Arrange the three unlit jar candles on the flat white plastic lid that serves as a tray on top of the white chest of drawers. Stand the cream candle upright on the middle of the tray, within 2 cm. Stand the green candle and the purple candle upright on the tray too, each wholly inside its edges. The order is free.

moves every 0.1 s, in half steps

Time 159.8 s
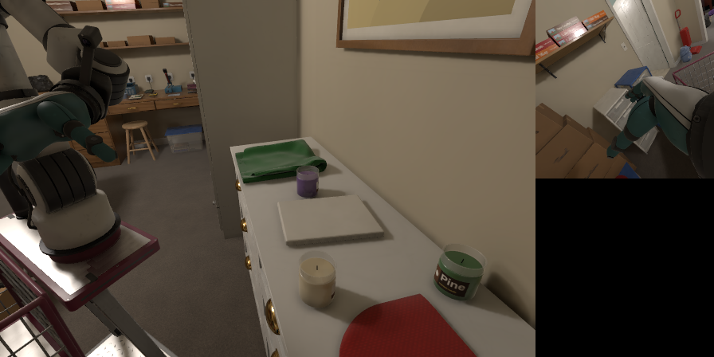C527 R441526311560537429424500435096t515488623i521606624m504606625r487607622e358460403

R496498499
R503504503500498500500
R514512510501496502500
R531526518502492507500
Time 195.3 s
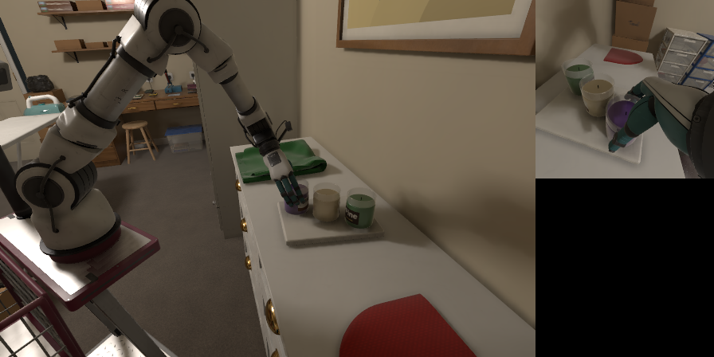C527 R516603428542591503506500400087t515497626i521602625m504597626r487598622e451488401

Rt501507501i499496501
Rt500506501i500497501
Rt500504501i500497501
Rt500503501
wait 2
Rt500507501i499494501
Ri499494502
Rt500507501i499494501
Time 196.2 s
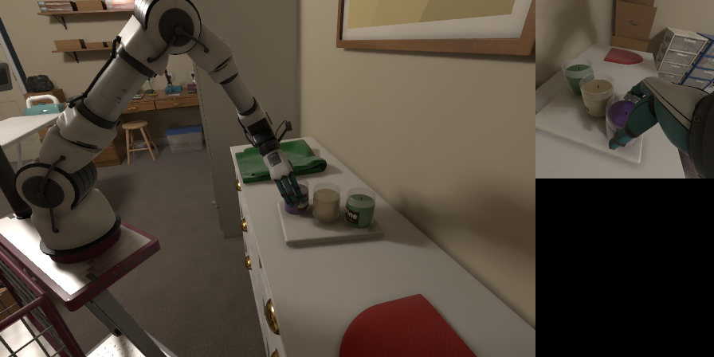C527 R516603427542591503506500400082t515501626i521600626m504597626r487598622e451488401

hold
Ri500496501
Ri500498501
Rt500504501i500499501
hold
Rt501505501
Rt501507501
Ri499494501
Rt501507501i499493501
hold
Rt500507501
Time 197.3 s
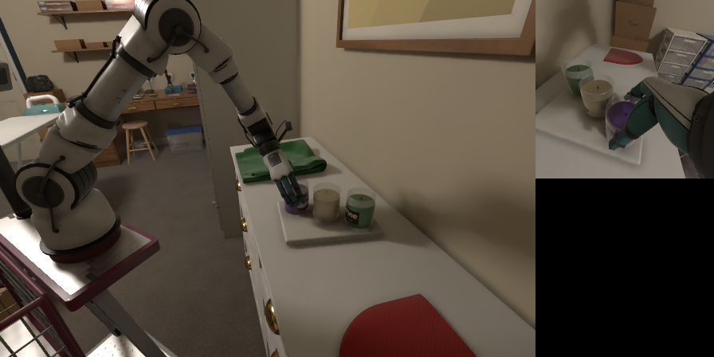C527 R516603427542591502506500400085t515499626i521600626m504597626r487598622e451488401

Rt501508501
hold
hold
Rt500506501
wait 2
Rt500506501
Rt500505500
hold
Ri499497501
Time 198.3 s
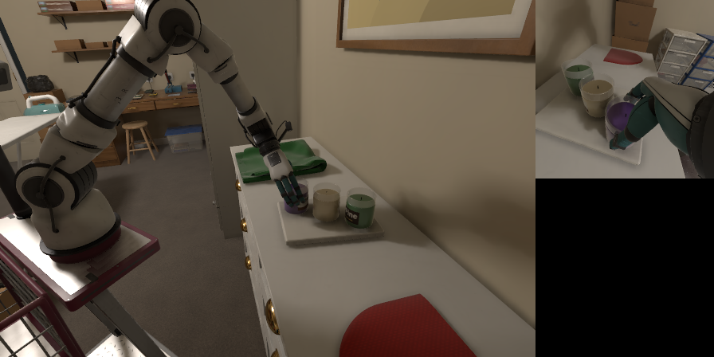C527 R516603427542591502506500400082t515500625i521598627m504597626r487598622e451488401

Rt501505501
Ri499500500
hold
Ri500499500
hold
Ri500499500
hold
Rt501504501
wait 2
R494482499t501501500i499502500m500509500r500507500
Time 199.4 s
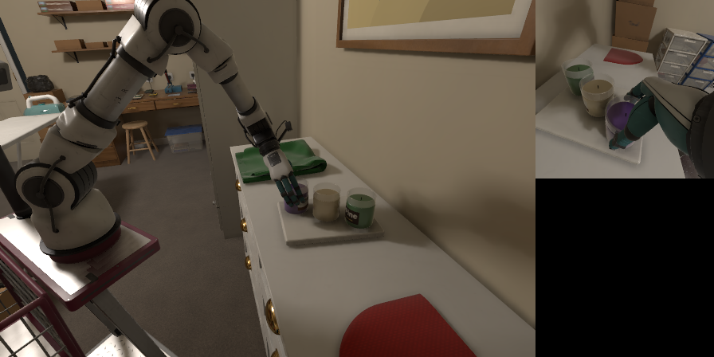C527 R515603427542591503506500400084t515499625i522599626m504598626r487599622e451488401

R490462500t502497499i499504499
R484432498t502495498i499506498r500506500
R476414496t500492498
R461402492t499492498i500502499
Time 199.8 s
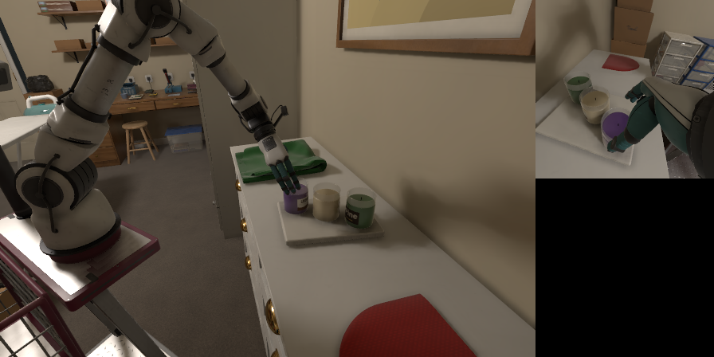C527 R512589427542591503506500400096t516493624i520605625m504606626r487606622e443481398

R447404489t499493499e424442475
R440418483i501501500
R439440481t499498500
R450458485
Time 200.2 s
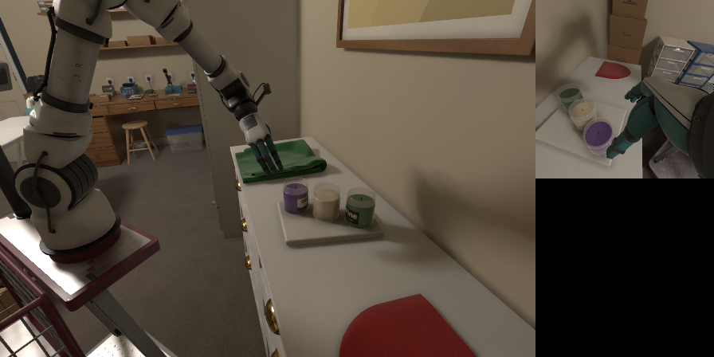C527 R499573424542590503506500400096t515487623i521604625m504606626r487606622e426469394

R466472489
R481484493i500502499
hold
hold
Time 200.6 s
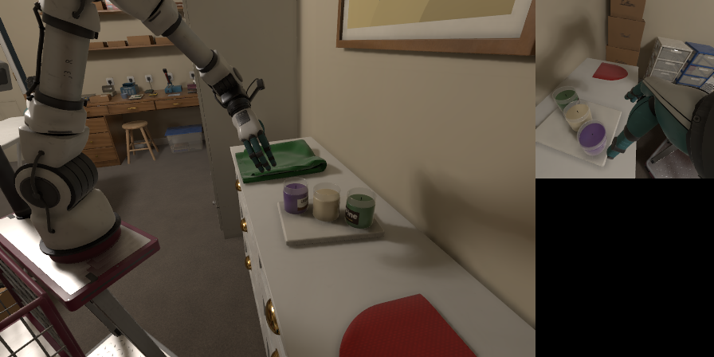C527 R496571423542591503506500400096t515488623i521602625m504606626r487606622e420466393

Ri500503499r500501499
hold
hold
hold
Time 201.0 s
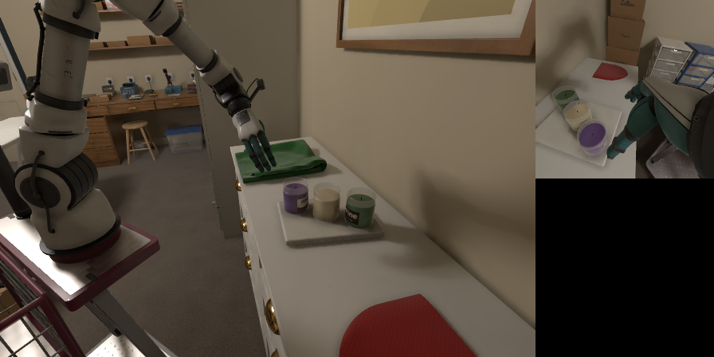C527 R496571423542591503506500400096t515488623i521604625m504606626r487607621e420466393

hold
hold
hold
hold
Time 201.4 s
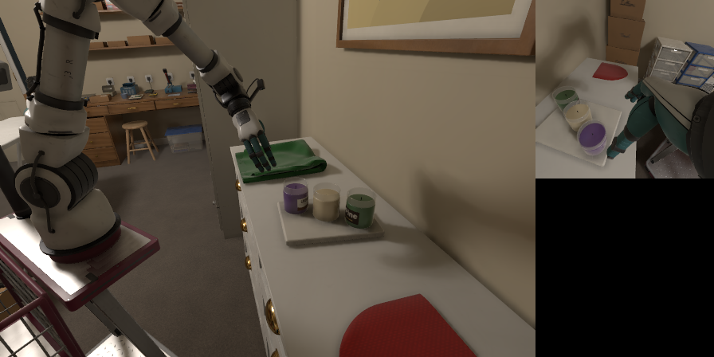C527 R496571423542591503506500400096t515488623i521604625m504606626r487607621e420466393

hold
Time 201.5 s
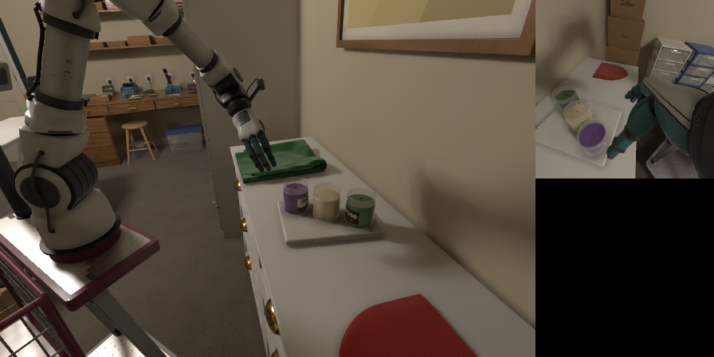C527 R496571423542591503506500400096t515488623i521604625m504606626r487607621e420466393

hold
hold
hold
hold
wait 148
done
